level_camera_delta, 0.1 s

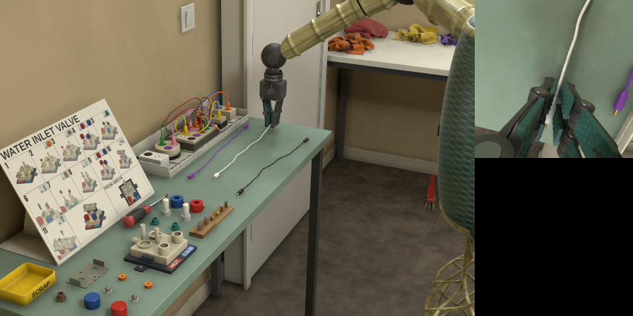R 118 870 2252, -1 100 1, -90 -1 43, 10. Base. Camera 906, 0 41 91, 100 0 0

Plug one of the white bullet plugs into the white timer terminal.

R480470488504515513490 B500500500
